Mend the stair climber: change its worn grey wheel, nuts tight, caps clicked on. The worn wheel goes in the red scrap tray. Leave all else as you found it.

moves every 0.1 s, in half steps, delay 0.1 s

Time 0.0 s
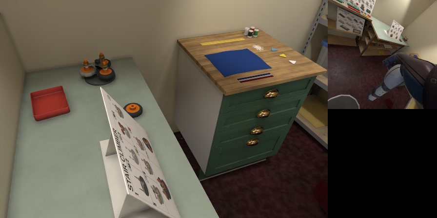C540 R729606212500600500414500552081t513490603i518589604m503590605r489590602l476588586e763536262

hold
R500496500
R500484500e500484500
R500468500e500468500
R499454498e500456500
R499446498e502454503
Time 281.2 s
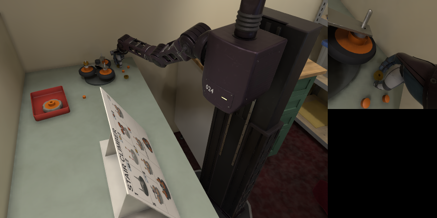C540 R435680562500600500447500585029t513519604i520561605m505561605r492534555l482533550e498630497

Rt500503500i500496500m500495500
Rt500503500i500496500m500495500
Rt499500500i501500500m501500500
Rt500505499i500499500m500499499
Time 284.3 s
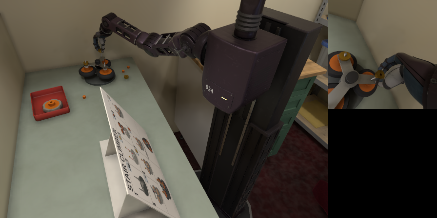C540 R415650549500600499424500565019t513524604i520556605m505556605r491535547l482535543e489618500

R502502496
R502508496
R502510496
R502510496
R502510496
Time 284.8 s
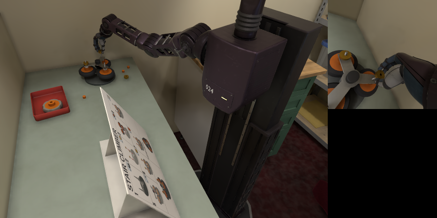C540 R415652549500600499424500565019t513524604i520556605m505556605r491535547l482535543e489619499

R503510497
hold
R500500497
hold
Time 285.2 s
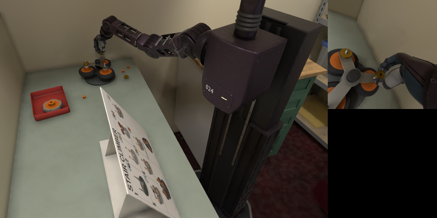C540 R415653549500600499424500565019t513524604i520556605m505556605r491535547l482535543e490620499

hold
hold
R501508499500486500500t501516495i498492497m500492497r500501500
R501516499501472501500t501519494i498491497m500490496
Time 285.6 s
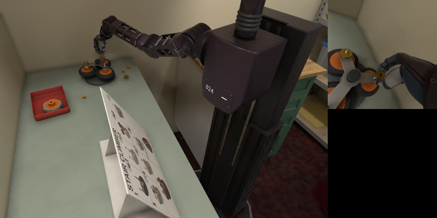C540 R415654549500600499423500564019t513524604i520556605m505556605r491535547l482535543e490620499

R501518499501464501500t502520493i498490497m500489496
R500516497500462500500m500490496
R500510497501462499500
R500506497500474500500
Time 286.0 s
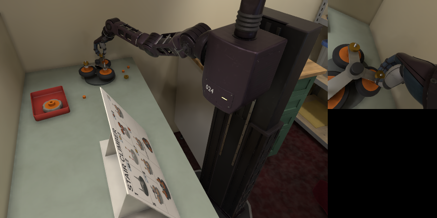C540 R415657549500600499410500543018t513524604i519555605m505555605r492536547l482535543e490619500

R501502499500524500500e496514490
R503502497500582500500
R502500496501618499500t499521493i499491497m500492497
R499500496501628499500
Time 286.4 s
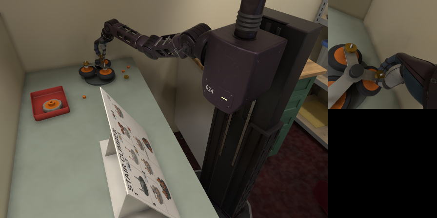C540 R415658549500600499424501565018t514524604i520555605m505555605r492536547l482535543e489621498

R500500497501610501500
R500500497501584501500
R502500496500570500500t503520493i499492498m500489496
R502500496501562499500t503516495i499494498m500491497
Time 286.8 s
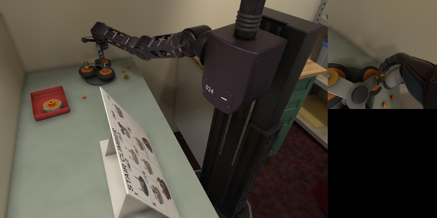C540 R415658549499600499484501599018t511524604i520554605m505556605r492536547l482535543e480619492

R503500497501542499500t501506499i499498500m500496499
R503500497500514500500t500499500i500501500m500501500
R502500496500476500500t500497500i500503500m500503500
R503500497500446500500t500496500i500504500m500504500
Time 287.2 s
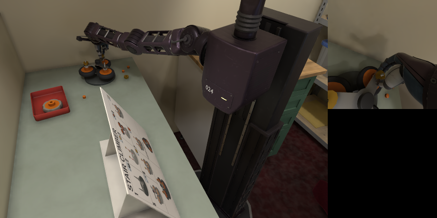C540 R415658549500600500507500600021t511523604i520556605m506558605r492536547l482535543e471610489

R507498499500428500500e561560525
R507496499500414500500t501497500i500501500m500501500r500500501l500500501
R504498499500394500500i500501500
R501498499500382500500t502506500i500496500m500495500r500498508l500498507
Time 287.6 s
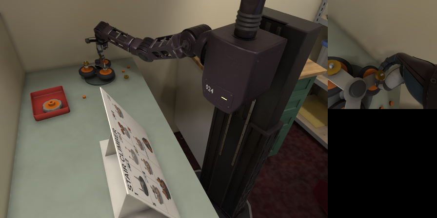C540 R415658549501600500455501589028t511519604i520559605m506561605r492536548l482535543e483621493

R501498499499380501500t501505500
R500496500500398503500t501505500m500495500
R499496499500440503500t501505499i499499500m500498499
R500498494501496501500t501512497i499495499m499495498r500500498l501500498
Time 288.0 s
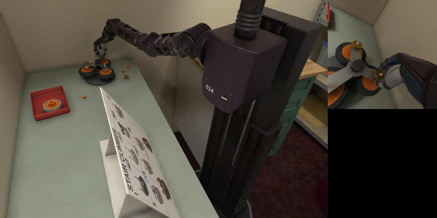C540 R415658550500600500406500534021t512522605i520556605m506556605r492534555l482533550e488618499

R502498493500556500500t501517494i499492498m499494497
R502498496499598499500t502519493i499492497m500494497r500500498
R500498494500620500500i499491497m500493497r500500498l501500498
R497498494503622500500t504519494i498489497m500491497r500500498
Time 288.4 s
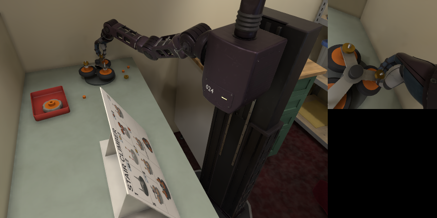C540 R416658549501600499428501569018t511525604i520556605m505555604r492534553l482533548e489621498

R497498494503608500500r500500498l500500498
R497496497501588499500r500500498l500500498
R496498496500578500500t505518494i499490497m500492497
R500496497500558500500t503509498i500496499m500496499
